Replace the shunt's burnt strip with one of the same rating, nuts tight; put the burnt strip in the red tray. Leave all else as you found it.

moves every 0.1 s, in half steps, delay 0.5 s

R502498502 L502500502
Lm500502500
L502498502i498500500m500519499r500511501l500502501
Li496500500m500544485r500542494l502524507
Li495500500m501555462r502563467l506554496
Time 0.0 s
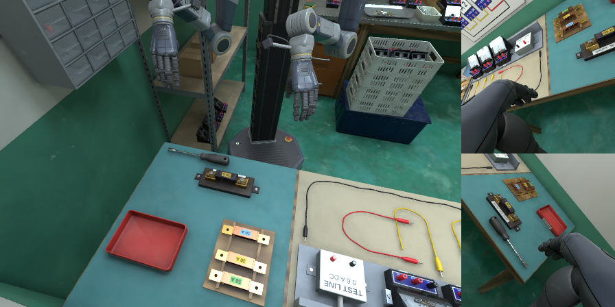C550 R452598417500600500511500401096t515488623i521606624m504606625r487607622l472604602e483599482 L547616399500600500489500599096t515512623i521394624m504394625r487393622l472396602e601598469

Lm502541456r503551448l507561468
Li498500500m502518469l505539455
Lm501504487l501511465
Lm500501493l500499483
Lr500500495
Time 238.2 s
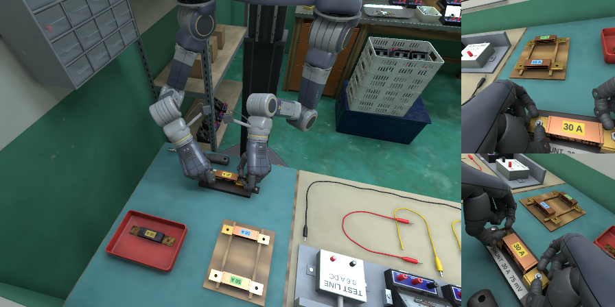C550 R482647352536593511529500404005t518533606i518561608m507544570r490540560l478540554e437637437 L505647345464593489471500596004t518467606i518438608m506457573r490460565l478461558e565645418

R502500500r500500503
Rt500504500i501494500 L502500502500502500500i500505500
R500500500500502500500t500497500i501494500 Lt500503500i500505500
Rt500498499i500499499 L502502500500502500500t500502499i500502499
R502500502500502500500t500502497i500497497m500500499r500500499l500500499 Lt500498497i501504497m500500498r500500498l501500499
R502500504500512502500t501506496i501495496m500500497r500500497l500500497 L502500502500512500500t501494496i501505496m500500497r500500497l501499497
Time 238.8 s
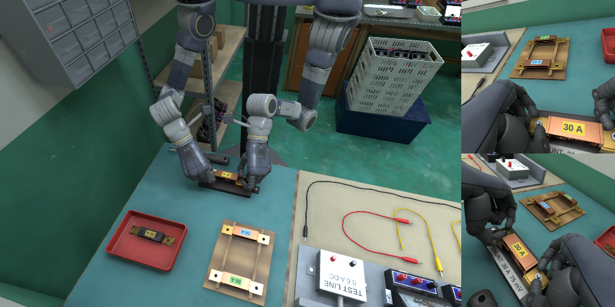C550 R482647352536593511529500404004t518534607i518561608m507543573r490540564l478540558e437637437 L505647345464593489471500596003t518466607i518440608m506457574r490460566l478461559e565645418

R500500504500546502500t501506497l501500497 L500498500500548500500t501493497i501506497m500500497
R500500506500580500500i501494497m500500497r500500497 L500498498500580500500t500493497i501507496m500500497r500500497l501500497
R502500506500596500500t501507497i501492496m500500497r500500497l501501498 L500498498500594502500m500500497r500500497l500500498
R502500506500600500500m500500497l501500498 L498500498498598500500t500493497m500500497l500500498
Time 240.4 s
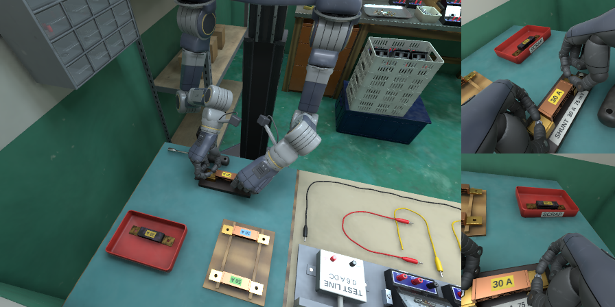C550 R481647351525593472425500434000t518535606i518556608m506543564r490541557l479541552e453643439 L505647345475593529576500566000t518465606i519444608m507456564r490460558l478459552e564642405

R500500496498398500500t500498500 L502500504500400500500t501502500i500498499
R500500496498396500500 L500500504500398500500
R500498498498420500500t500501500i499502501 L500498504498422500500t500499500i500498500m500500502r500500502l501500501
R500496500498462498500 L500498502498462500500t499500500m500500506r500501503l500500502
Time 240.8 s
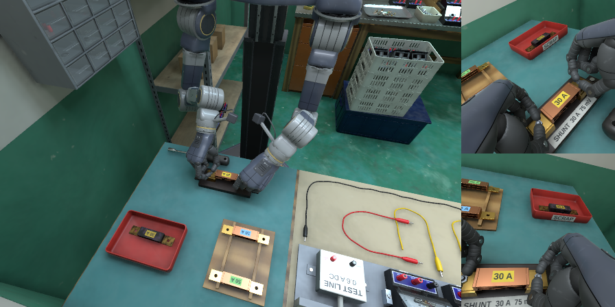C550 R481647352531593479442501419000t518535605i518557608m506544564r490541557l478541552e454643444 L505647345469593522558500582000t518465606i518444608m507456564r491459557l478459552e565644412

Lt499500500m500500506r500499504
R502498502 Lm500500505r500499504
Lr500500502l500500502
Lr500500502
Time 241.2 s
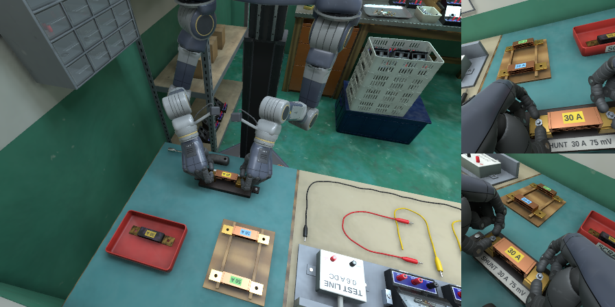C550 R482647352536593506514501401004t518532606i519559608m506543564r490541558l478541553e441639440 L505647345463593496487499599004t519468606i518441607m507457565r490460558l478459552e566645419

hold
L502498500l501500501
Ri500499500
hold
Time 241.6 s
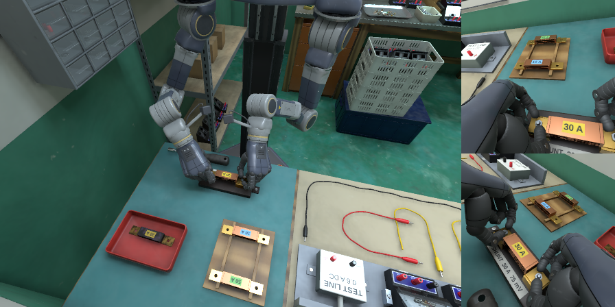C550 R482647352536593511530500405004t518533606i518561609m506543564r490541558l478541553e437636437 L505647345464593489471500596004t518467606i518439608m507457571r491459562l478459554e565645418

Lm500500501r500500501l500501501
Ri500502499m500500502r500500501l500499501 Lm500500502l500500502
Rt500503500i501495499m500500510r500500508l501498507 Lt500496500i500504500m499500502r499500502l500501503
R500498500500502500500t500504501 L500500502t500495500i500505500
L500500502500502500500
R502498502500502500500t500499500i501495500 Lt500502500i501505500
Rt500501498i500497498 L502500500500502500500i500501500
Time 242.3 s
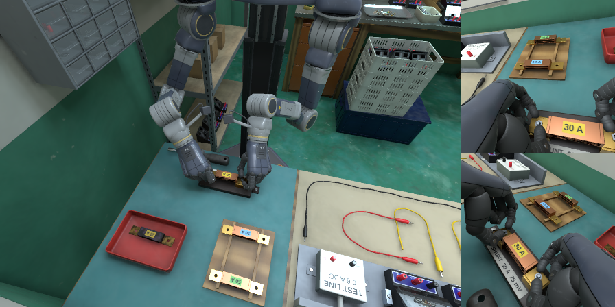C550 R482647352536593511530500405004t518533606i518560609m506543564r490541558l478541553e437636437 L505647345464593489471500596004t518467606i518439608m507457572r491460564l479460557e565645418

R502500502500502502500t501504497i501495496m500500497r499500497l500500498 Lt500499498i500503498m500499500r500500499l500500499
R502500504500510502500t501507496i501493495 L502500502500510500500t500497498i500503498m500499498r500500497l500500498
R500500504500542500500m500500497l501500497 L502500502500544500500t501496498m500500497l501500497
R500500506500578500500t501508497i502492496m500500497r500500497l501501497 L500500500500578500500t500496498i501504498m500500497r500500497
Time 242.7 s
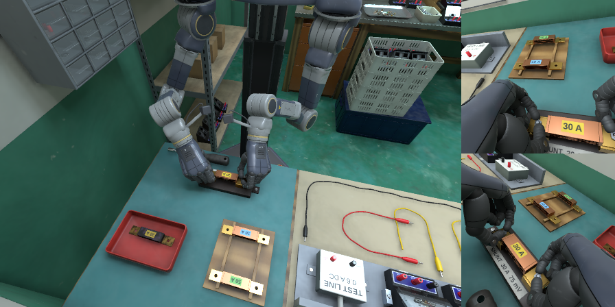C550 R481647352536593511529500404000t518536607i519556608m506543574r491541566l479539560e437636437 L505647345464593490472500596000t517464607i518443608m506457574r490460566l478461560e565645418

R500500506500596500500m500500497 L500500500500594500500t500495498i501505497m500500497r500500497l501499498
R502500506500598500500m500500497r500500497l500500498e555520518 L498500498500598502500t500494498i501506497m500500497l500500498
R504500506500598500500i500492495m500500497r500501497l500500498 L498500498498600502500i501507497m500500497r500500497l500500498
R504500504500592500500 L498498500498592502500t500493497i501508496m500500497l500500498
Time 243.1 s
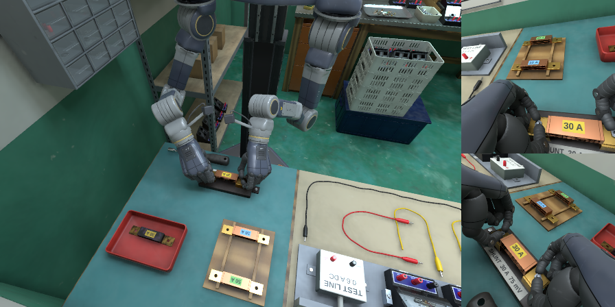C550 R481647352536593508521500402000t518535606i519556608m506543571r490541563l479539558e438637438 L505647345464593493480499598000t518465606i519444608m506456572r490460564l478461558e565645418

R502500502500558500500i500491495m500500497r500501497l500501498 L500498500500558502500i502508496m500500497r500499497l501499498
hold
R500500502500504500500 Lt500492496m500499498r500499498l500499498
Rm500501498r500501498l500501498
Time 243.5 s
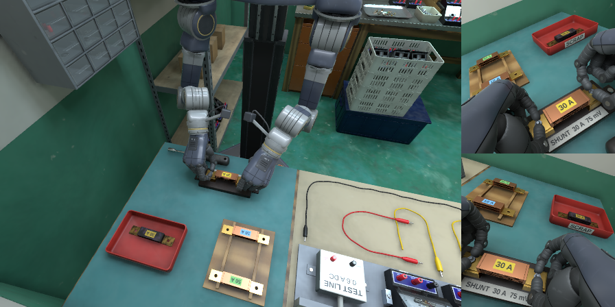C550 R481647352533593483452500412000t518536606i521556609m506544568r490540560l479539555e452643445 L505647345468593519548499588000t518465606i519444608m506456568r490460561l479460555e566645415

hold
R502500502500494502500t501506497i500494496r500501499l500501499 L500498504498496500500t500494497i500507496m500500499r500499499
R500500502500470500500t500502499i500498499m500499501r500500501l500500501 L502500504500472498500t500498499i500502499r500499500
R500500500500442500500t500499500i500501500r500499501e497504536 L504500506500442498500t500501500i500499500m500500501r500500501
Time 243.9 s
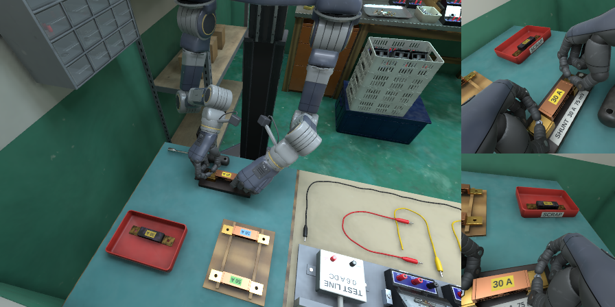C550 R481647352525593472425500434000t517536606i520556609m506544565r490541557l478540553e453643440 L505647345475593529576500566000t518465606i520444608m506456565r490459558l479459553e564642405

R500500500500420500500t500497500i501502500 L504500506500418500500t501503500i501498500m500500501r500501501
R502500498500406500500t499496500i500504500 L504502506500406500500t500505500i500497500
R502500496498400500500t500497500l501499500 L504500504500400500500t500502500
R500498496498398500500t499500500 L502498504500398500500i500498500
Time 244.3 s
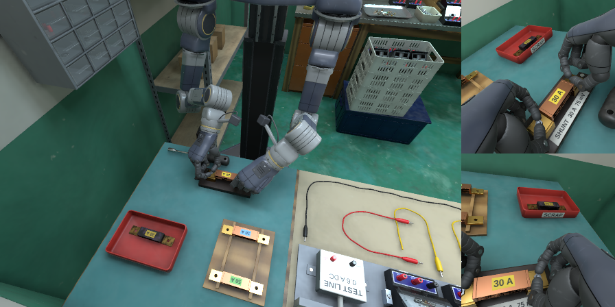C550 R481647352525593473428500431000t517536606i519556609m506545563r490542556l478541551e453643440 L505647345474593527573500569000t518465607i519444608m506455564r490458557l478459552e564642406

R500498498500418498500t500501500i499503500m500500502r500500502l500500501 L500498504498418500500i500498500l500500501
R500496498500460498500l500500502e459476474 L498498502498458500500i499498499m500501504r500500502
R502496500498490500500i500502500 Lm500501507l501502505
L504498502
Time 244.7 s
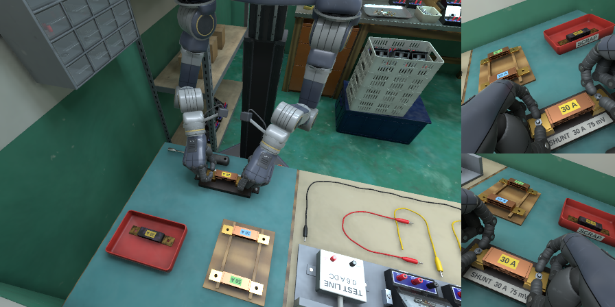C550 R482647352536593494483501402004t517532606i520559608m506543564r490541557l478541552e449642445 L505647346463593508518499598004t518468606i520441608m506456565r490459558l478459552e567645418

R502498504500500500500 Lr500500502
R502500502 Lr500500502
Lm500500501l500500502
Rt500501500i499499500m500500506r500499505l501499504 Lt500498500i500501500m500500503r500500505l500500503
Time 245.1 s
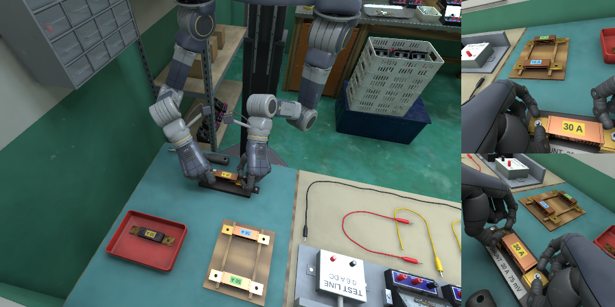C550 R481647352536593511529500404005t517533606i519562608m506543566r490541559l478541553e436636437 L505647345464593489471500596004t518467606i519439608m506456567r490459559l478459553e565645419

Rt500505501i499495500m500500508r500499507l501499506 Lt500495500i500505500
R502500502500502500500
Rt500503500i500495500 L500500502500502500500i500505500r500500501
R502500500500502500500t500497500i500494500 L500500500t500503500i501505500
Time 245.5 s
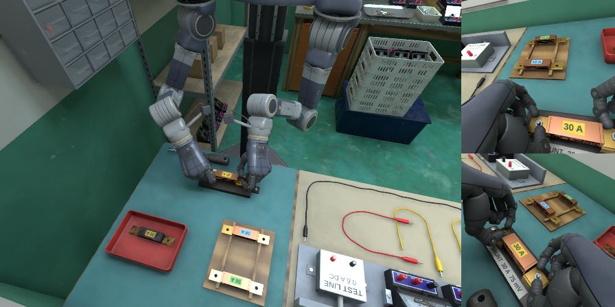C550 R481647352536593511529500404005t517533606i519562608m506543566r490541559l478540554e436636437 L505647345464593489471500596005t518467606i519439608m506457571r490459562l479461557e565645418

R502500500500502500500t500497499i500499499 L502500500500502500500t500502499i500501499
R502500502500504500500t501501498i501497498r500500499l500500499 L500500500500504500500t500498498i500503498m500500499r500500499l500500499
R500500504500532500500t501504498i501496497m500500497r500500497l500500497 L500500502500532500500t501494497i501505497m500500497r500500497l501500497
R500500506500570500500t501505498i501495497 L500500500500570500500t501493497i501506497
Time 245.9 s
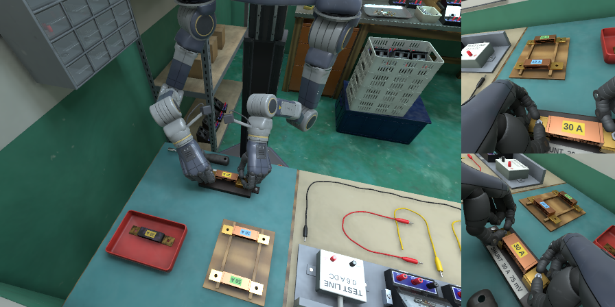C550 R481647352536593511529500404000t517536607i518558608m506543574r490540566l479539559e436636437 L505647345464593489471500596000t518464607i519443608m506457574r490459566l479461560e565645418

R502500506500590500500t501505498i501494497m500500497r500500497 L500500498500592500500t500492496i501507496m500500497r500500497
R502500506500596502500t501506498i501493496m500500497r500500497l501501498 L500500498498598500500i501508496m500500497r500500497l500500497
R502500506500598502500i502492496m500500497l501501498 L500498498498598500500m500500497
R502500506502598500500t501507497i502491495m500500497r500500497l501501498e509498462 L498498500500598500500m500500497r500500497
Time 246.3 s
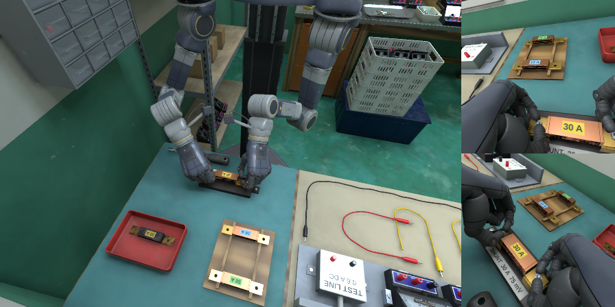C550 R482647352536593509524500403000t517535606i519556608m506543574r490540565l479539559e437636438 L505647345464593492477499597000t518465606i519444607m506457574r490459566l479461559e565645418

R502500504500570500500m500500497r500500497l500500498 L500498500500570502500m500500497r500500497l500499498
R502500502498530500500m500500497l500500498 L502498500498530502500
Rm500500497r500501498l500500498 L502498502m500500497r500499497l500499498
R500500502m500500497r500501498l500501498
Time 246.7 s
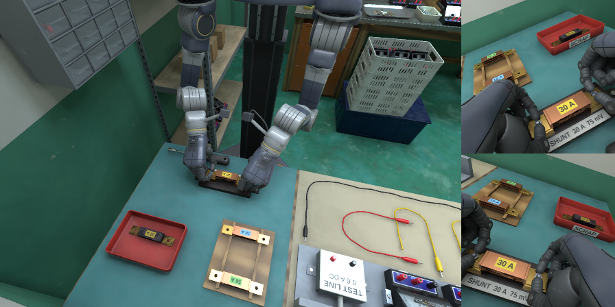C550 R481647352534593484457500410000t518536606i519557608m506543570r490540561l479540556e451643445 L505647345467593516543499590000t518465606i519444608m506457570r490460562l479461556e566645416

Rt502506498m500501498 L502498502500498500500t499493496i501507496m500500498
R500500502502480502500t501503499i500496498m500501500r499500500 L502498504502478500500t500497498i501503498m500499500r500500501
R500500502502450500500t500499500i500501500m500500502r500499501l500499501 L504500504502450500500t500501500i500499500m500500502r500501501l500500501
R500500500500426500500t500498500i500502500e493502536 L504500506500426498500t501502500i500498500m500500502
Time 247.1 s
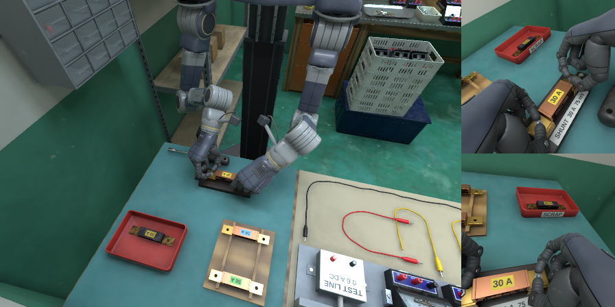C550 R481647352525592471425500434000t517535606i520557609m506543566r490540558l479540553e453643440 L505647345475593528576500565000t519465606i519444608m506456566r491460559l479460553e564642406

R500500498498408500500t499496501i500504500 L504500506500408498500t500504500i499497500
R500498498498400500500t500498500 L502500506500400500500t500502500i499497500
R500498496498398500500 L502500504500398500500
R500498496498408498500t500501500i500501500r500500501 L500498502498408500500i500499500
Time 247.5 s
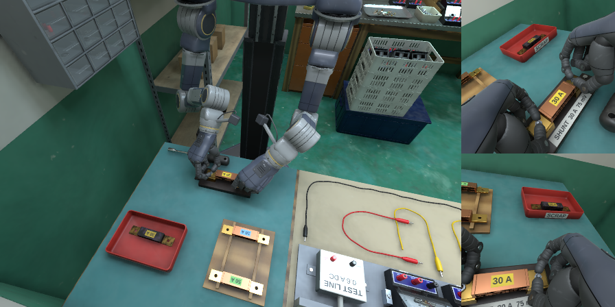C550 R481647352528593476433500426000t517535606i520557609m506544564r490541557l478541552e453643441 L505647345472593525567500574000t519465606i519444608m506456564r491459558l479460552e564643407

R500498498498444498500i500502500m500500502r500500502l501500502e447470466 L500498502498446500500i500499500m500500503r500500502l500500502
Ri499502500 L500498502498482500500t499500500i500499500m500500505r500500504l500501504
hold
R504498502t500499500 Ll501501502
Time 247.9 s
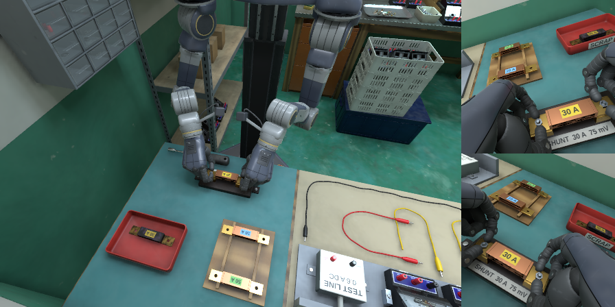C550 R482647352537593499496501400004t517533606i520560608m506544565r491540558l478540553e447641444 L505647346463593502504499600004t519468606i518440608m506456566r491460558l478460553e567645419

R502498500 Lt500500501m500500501r500500502
hold
hold
R504498500
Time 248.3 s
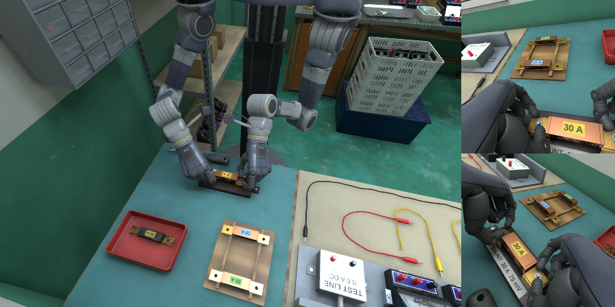C550 R481647352536593511530500404004t517534606i520561608m506544567r491540560l479540554e435636437 L505647345464592488470501595004t518467606i518439608m506457570r491460561l478460556e565645419

Lt501500500
R502498502
Ri501501501
Ri500501501m500499503r500500502l500499502 Li500501500m500500503r499500502l500500502
Rt500504501i499495500m500500507r499500506l500499505 Lt500496500i500505500r499500503l500500503
R502500504500502500500i499494499 L502500502502502498500
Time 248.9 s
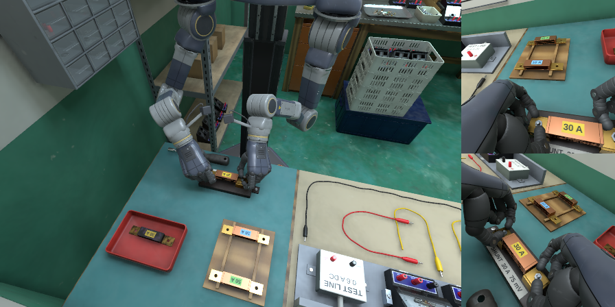C550 R482647352536593511529500404005t517533606i519562608m506544567r491540560l479540555e436636437 L505647345464593489471500596004t517467607i518439608m506457571r491460563l479461557e565645419

Ri500494499 L502500502502504498500t500496500i501505500r500500501l500500501
Rt500497500i500494500r500500501 L502500502t500502500i501506500
Rt501501498i501496497 Lt500498498i501504498r500500499l500500499
R502502502t502508495i502490494m500500497r500500497l500500498 Lt501497497i501505496m500500498r500500497l500500498
Rt502514492i503486490l501500497 Lt500497498i500502497m500500497
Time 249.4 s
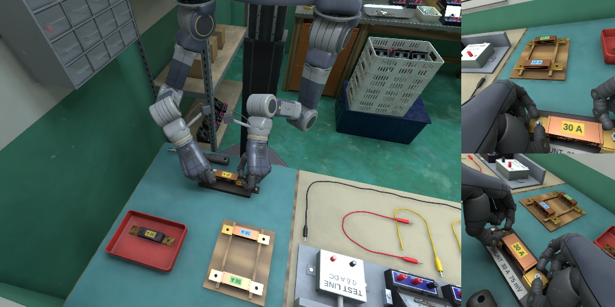C550 R482647352536593511529500404002t517535606i519560609m506543572r490540564l479539558e436636437 L505647345464593489471500596001t517465607i518441608m506457574r490460566l479461559e565645419

Rt502515492i503486490m500500497r500500497 Li500503498l501499498
R502500504500518500500t502516491i503484489m500500497r500500497l501501497 L500500502500518500500m500500498r500499498l501499498
R500502504502546500500m500500497 L500500500500546500500t500495498i501506497m500500498
R500502504502566500500m500500497r500500497l500500498 L500502500500564502500r500499498
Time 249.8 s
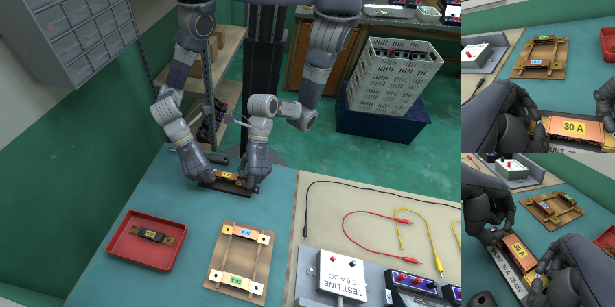C550 R482647352536593510528500404000t517535606i519557608m506544574r490540566l479539560e436636438 L505647345464593490472500596000t518465606i519444609m506457574r490460566l478461559e565645418

R500502506500572500500m500500497r500501497l500500498 L500502500500572502500t500494497i501507496m500500498l500500499
R500502504500554500500 L498500502498554500500t501493497i502508496
R500502504500526500500m500500497r500501497l500501498 L498500504498524500500t501493497r500500499l500500499
R498502504
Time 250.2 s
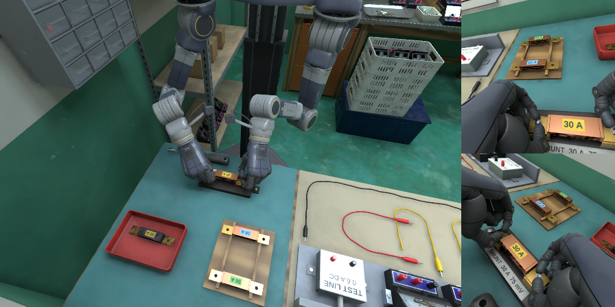C550 R482647352537593507518500402000t517535606i518557608m507544570r490540562l479540556e437637439 L505647345464593494483499598000t518465606i519443608m507457571r490459563l479460557e566645419

Rm500500497r500501498l500501498 Lt500492496i501510495m500500499r500500498l500500499
L496500504
R498502504500520500500 L496500504500520500500t501490495i502511494m500499498r500499498l500499499
R498504504502550500500t506515492m500501499r500502499l500501499 L496502502500550500500
